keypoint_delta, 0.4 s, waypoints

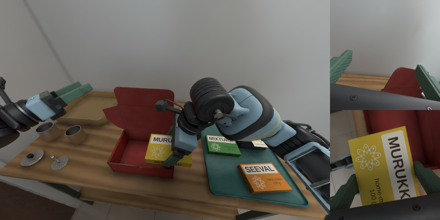R 14 323 195, -38 93 3, 11 1 99, 94. L -265 168 314, 61 -12 78, 74 -26 -62, 110. Base. Camera 499, 0 65 76, 100 0 0

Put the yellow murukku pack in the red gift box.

R402550558499500505498499496 L500500500 B500500500
